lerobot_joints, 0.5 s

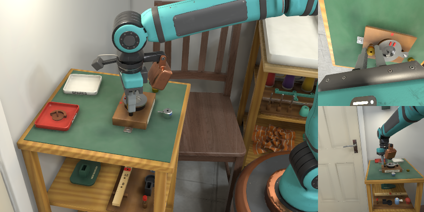R joints -6 3 102 0 75 169, 681 61 908, 0 0 -100, 28 -96 0, 20. Camera 592 865 1523, 1 -79 -61, -100 -4 3
{"j1.pos": -5.6, "j2.pos": 3.2, "j3.pos": 101.7, "j4.pos": 0.1, "j5.pos": 74.7, "j6.pos": 169.4, "grip.pos": 18}

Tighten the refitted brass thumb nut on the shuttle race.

{"j1.pos": -5.6, "j2.pos": 3.3, "j3.pos": 101.6, "j4.pos": 0.1, "j5.pos": 75.0, "j6.pos": 130.6, "grip.pos": 30}
